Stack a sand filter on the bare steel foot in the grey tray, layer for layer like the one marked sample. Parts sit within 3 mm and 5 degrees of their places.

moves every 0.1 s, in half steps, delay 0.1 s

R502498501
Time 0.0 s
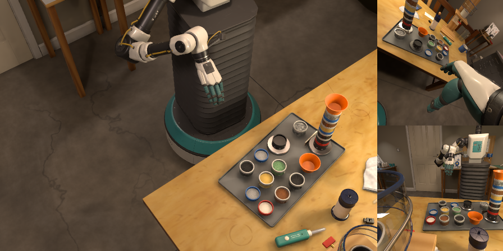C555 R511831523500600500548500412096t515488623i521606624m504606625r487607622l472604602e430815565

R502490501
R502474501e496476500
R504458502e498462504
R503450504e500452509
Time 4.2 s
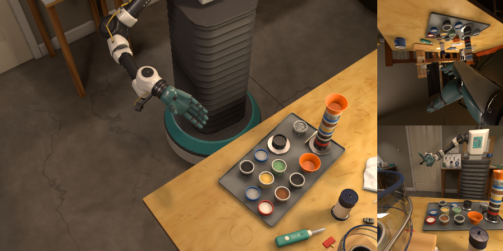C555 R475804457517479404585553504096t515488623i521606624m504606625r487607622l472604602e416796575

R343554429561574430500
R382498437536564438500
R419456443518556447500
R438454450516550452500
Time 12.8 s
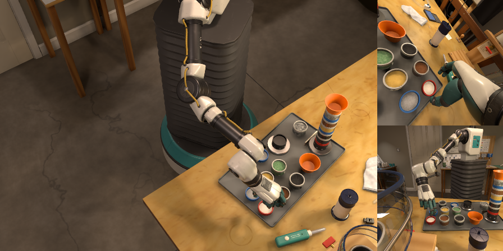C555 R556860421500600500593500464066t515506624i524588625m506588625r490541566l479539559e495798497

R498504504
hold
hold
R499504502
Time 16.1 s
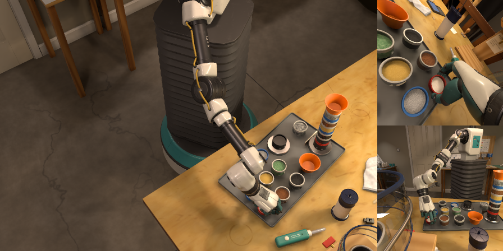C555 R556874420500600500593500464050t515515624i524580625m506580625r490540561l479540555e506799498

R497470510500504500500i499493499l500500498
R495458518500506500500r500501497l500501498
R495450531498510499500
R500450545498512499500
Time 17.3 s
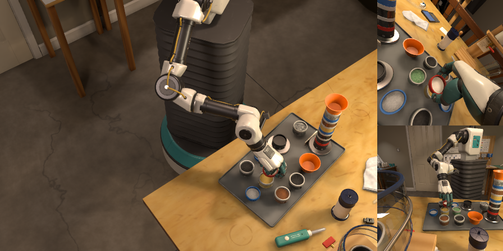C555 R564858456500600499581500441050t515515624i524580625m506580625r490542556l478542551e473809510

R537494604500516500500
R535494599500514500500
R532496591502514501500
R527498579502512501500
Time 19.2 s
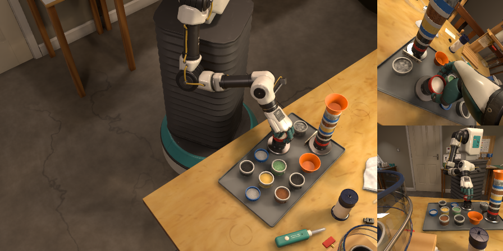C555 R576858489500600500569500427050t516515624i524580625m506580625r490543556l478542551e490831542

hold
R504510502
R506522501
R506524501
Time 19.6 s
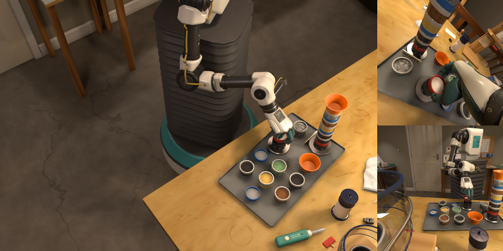C555 R576861489500600500569500427050t516515624i524580625m506580625r490543556l478542551e490832543

R504516502
R501510503
R499508502
R498506499
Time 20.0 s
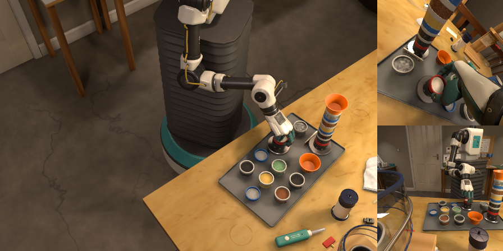C555 R577863489501600500569499427050t516514624i524579625m506579625r490543556l478542551e490832544

R496506495
R497506496
R500504500t499515498i499494500
R501502503
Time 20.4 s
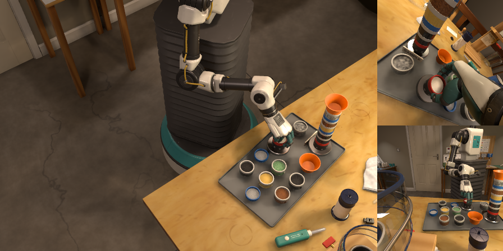C555 R576865489501600500569500427050t516514624i524579625m506579625r490543556l478542551e490832544

R501502503
R502502501
R502502501
hold
hold
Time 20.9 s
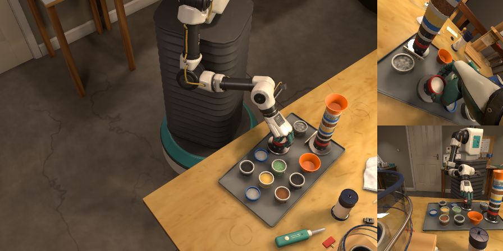C555 R576865489501600500569500427051t516513624i524579625m506579625r490543556l478542551e490832544

Rt500508499i500497499m500497499
R502504501t501500500i500500501m500499500
Rt500498500i500502500m500502500
R499500502t500496500i500504500m500505500
R499490502t500493500i500508500m500509500r500499502l500499501
R501480498t499494500m500507500r500498506l501498505
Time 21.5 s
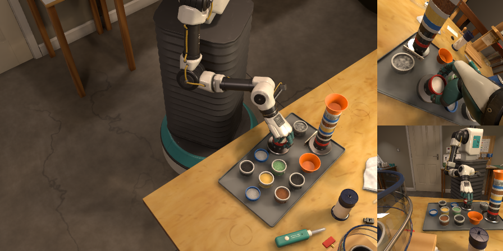C555 R576865488500600500569500427060t516509624i524584626m506584625r490542556l478542551e490832544

R502470487500504500500i500504500r500499504l500499503
R504462471500508500500l501498503
R511464447500514500500r500499505l501498503
R518472426499518502500r500499505
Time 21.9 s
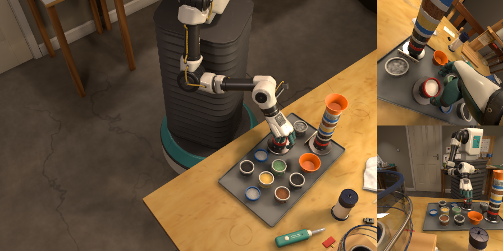C555 R577859483501600500565500424068t515505624i524588626m506588625r490541561l479539556e492830538

R524484409499522502500r500500504l500500502
R530494398500524500500t500501500r500500502l500500501
R532500397500524500500l500500501
R531504404498522499500l500500501
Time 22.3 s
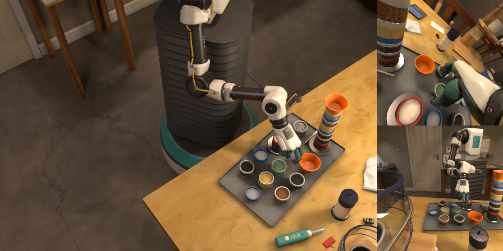C555 R582858463500600501552501415067t515506624i524588626m506588625r490540566l479538558e503825527

R527506417498520499500l500501501
R521508432498516499500
R514508451497512501500
R509510469497508501500
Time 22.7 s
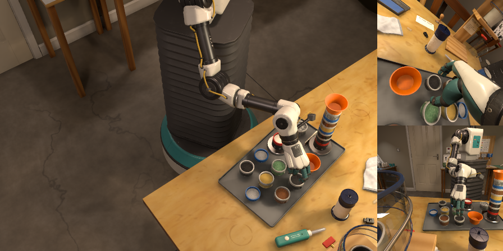C555 R587860448500600501542501409067t515506624i524588626m506588625r490540566l478539559e515820522

R506506485
R503502495
hold
hold
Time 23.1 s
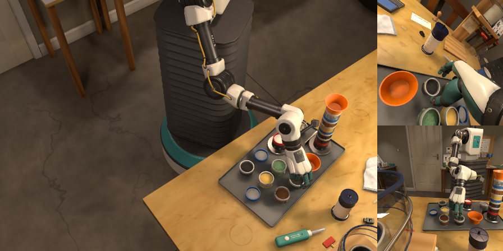C555 R588862446500600500540500408067t515506624i524588626m506588625r490540566l478539559e517819521

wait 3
R498496504
hold
R498496504
hold
hold
R498502504
R498510504
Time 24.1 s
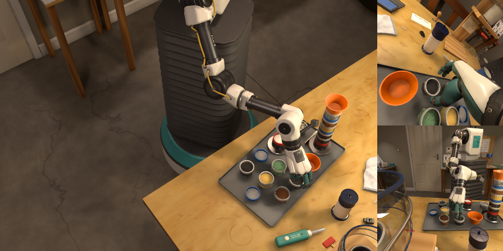C555 R588862446500600500540500408067t515506624i524588626m506588625r490540566l478539559e517819521

R498524504
R498530504
R500530504
R499524502
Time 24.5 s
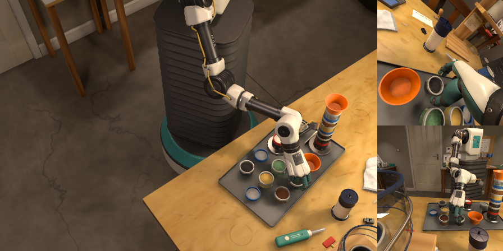C555 R588868446500600500540500408067t515506624i524588626m506588625r490540566l478539559e517820523

R499516502
R499508502
hold
hold
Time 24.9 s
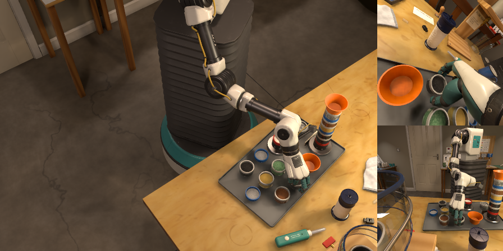C555 R588871446500600500540500408067t515506624i524588626m506588625r490540566l478539559e518820523

hold
Rt500512500i500489500m500488500
hold
Rt500505500i500494500m500493500
Rt500503500i500501500m500500499
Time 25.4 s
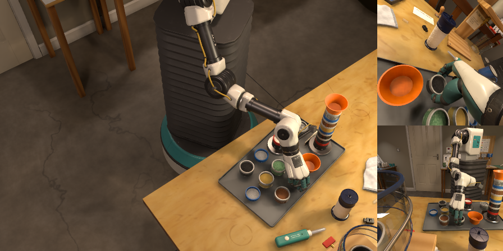C555 R588871446500600500540500408052t515513625i524580626m506580625r490540566l478539559e518820523

Rt501509499i499499500m500498499r500500497l501500498
Rt501514498i499496499m500496499
R499494502i499495499m500495499r500500497l501500497
R498490504t500514498i500491499m500491499r500500497
R497478505r500500497l501500498
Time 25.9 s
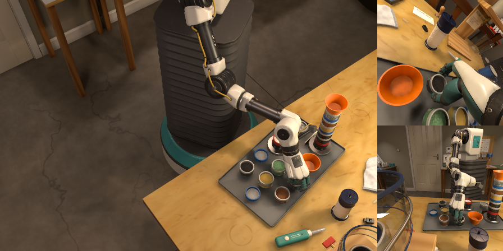C555 R588871446500600500540500408050t515516624i524581625m506580625r490540562l479539556e518820523

R495466509500502500500r500500497l500500498
R494454515r500500497l500500498
R491444527500502500500
R487442543500504500500t501514498m500492498r500501498l500501498
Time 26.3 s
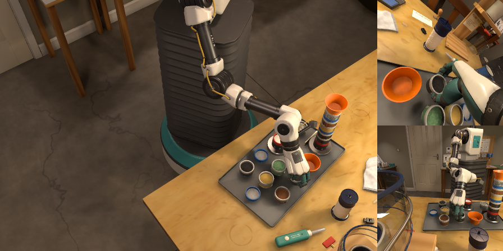C555 R587863449500600500539500408049t515515624i524580625m506579625r490540559l479539554e515821523

R482446562500504500500
R480454579500504500500
R478462592500504500500r500501499l500501499
R476470595502506501500
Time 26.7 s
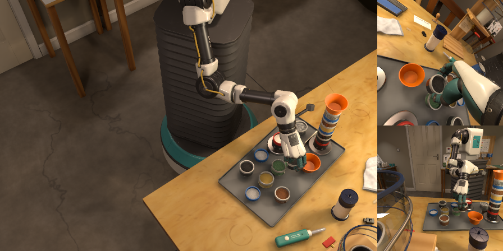C555 R583854463500600499536499407049t515515624i524579625m506579625r490541558l478541552e508826529

R476478595502506501500
R477484589r499501499l500501499
R480490579502504501500
R482494565
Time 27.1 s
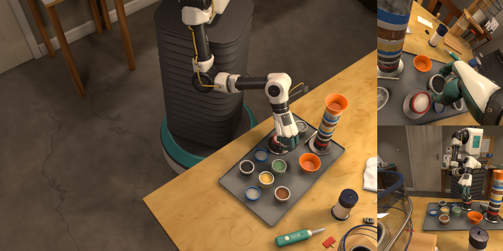C555 R578851481500600500533500406049t515515624i524579625m506579625r490542556l478542551e505831542

R488498550500502500500i498493499r500501499
R493500535500502500500
R495500522
R498500513
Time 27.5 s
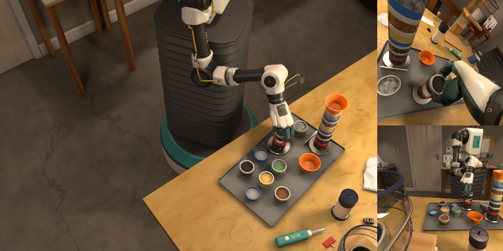C555 R576851488501600500532500405049t515515624i524580625m506579625r490543556l478542551e504833549

R499500506
hold
hold
R500504504
R499510506
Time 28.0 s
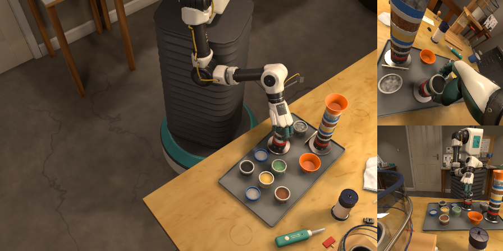C555 R576851489500600500532500405049t515515624i524580625m506579625r490543556l478542551e504833550

R499516506
R500514504
R500512504
R499510502
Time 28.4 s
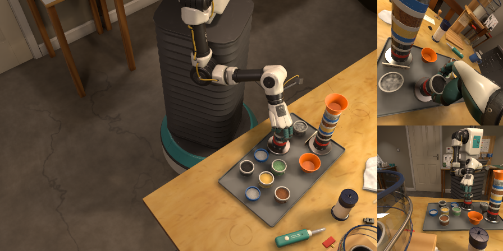C555 R576855489500600500532500405049t515515624i524580625m506579625r490543556l478542551e503834552

R499510502
R499508502
R501504503
R501500503
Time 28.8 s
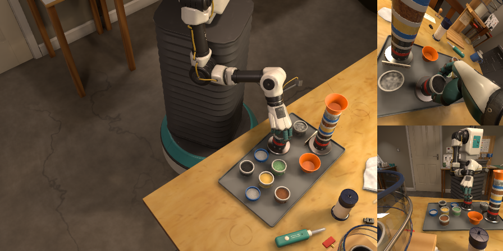C555 R576858489500600500532500405049t515515624i524580625m506579625r490543556l478542551e502834552

hold
R499498502
hold
hold
hold
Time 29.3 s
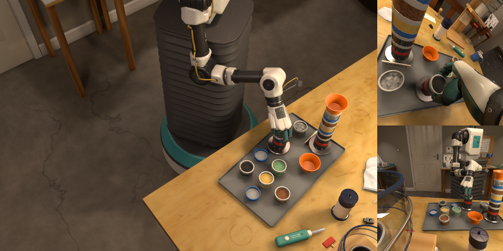C555 R576858489501600500532500405050t515514624i524580625m506579625r490543556l478542551e502834552

hold
R502498501
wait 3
R499500502t500507499i500496500m500496499
Rt500499500i500499500m500499500
Rt500498500i500502500m500502500
Rt500496500i500505500m500504500
R497494501t500492500i500509500m500509500r500499502l500499501
R493486496t500493500i500507500r500497503l501498505
R481480488t500496500i500503500m500504500r500498506l500499503
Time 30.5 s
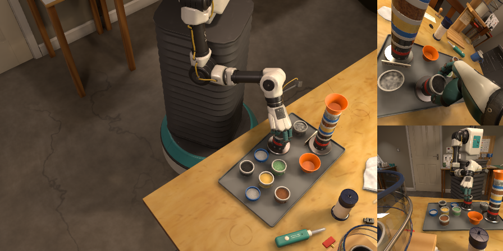C555 R576858489500600500532500405063t515508624i524587625m506586625r490542557l478541552e502834551

R466480478500502500500r500499504l501499505
R448486462500504500500l501499504
R433492447500506500500r500500502
R425500435500506500500r500500502l500499502
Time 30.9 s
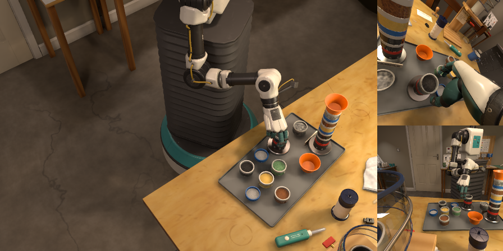C555 R568855483500600500530500405067t515505624i524588625m506588625r490540562l479540558e489831540

R424504430500506500500r500500502
R425510432499506502500r500500502l500500501
R431512438r500500502
R441516448500504500500
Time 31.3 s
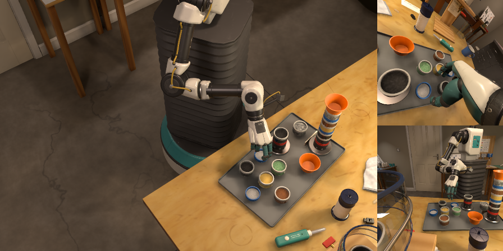C555 R552857469500600500526500403067t515505624i524588625m506588625r490540564l478539559e469816521

R452516458500504500500
R465514471500504500500
R478512482
R489508490
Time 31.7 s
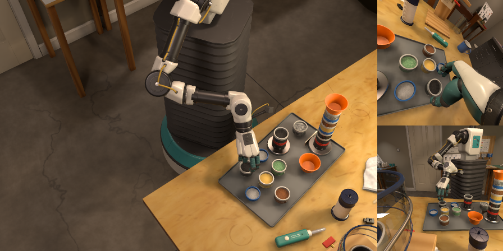C555 R543860461500600500524500403067t515505624i524588625m506588625r490540565l478539559e461806513

R495504497
R500500500
hold
hold
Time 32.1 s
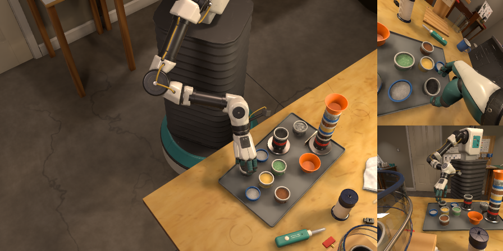C555 R542862460500600500524500403067t515505624i524588625m506588625r490540565l478539559e460805513

hold
hold
hold
R504496502
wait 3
